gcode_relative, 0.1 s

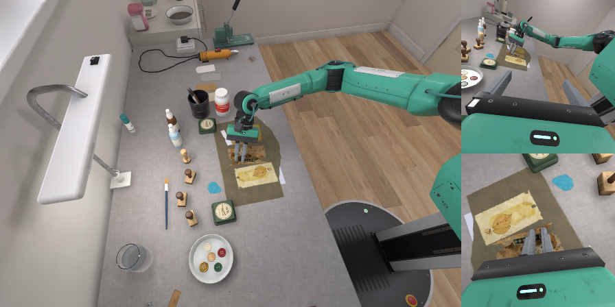R 603 -389 20, 21 55 -81, 96 -27 6, 13. L 528 88 205, -22 -96 -18, -96 18 21, 110. Camera 681 -1 706, -6 -52 -85, -99 16 -3

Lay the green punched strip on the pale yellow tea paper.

T1 G91 G1 X0.0 Y0.2 Z-0.5 A-0.2 B-0.2 C0.0 S0.3
